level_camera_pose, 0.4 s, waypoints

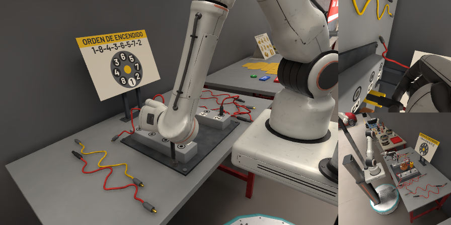R -46 368 701, 30 42 85, -93 -4 35, 1, tips 24 50 154, 26 80 156, 9 64 89, -15 61 80, -31 59 72. Base. Camera 1328, -3 43 90, 100 7 0
R489592425530542585407496535001t500500500i500500500m500500500r500500500l500500500 B500500500

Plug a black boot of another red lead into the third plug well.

R489594426531542586407496535000t505523488i504478486r500501498l500501499
